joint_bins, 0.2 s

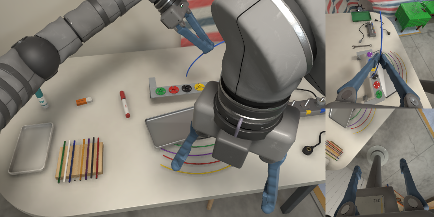R joints 109 33 -73 125 -106 127 -131, 327 -94 1165, 0 0 -100, 5 -100 0, 124. L joints 81 25 -57 54 -108 93 -77, 736 98 1089, 19 -69 -70, -96 -27 0, 0. Camera 141 -109 1510, 57 35 -74, 51 -86 -2

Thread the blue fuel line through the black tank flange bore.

128 128 128 128 128 128 128 255 128 128 128 126 129 129 126 0
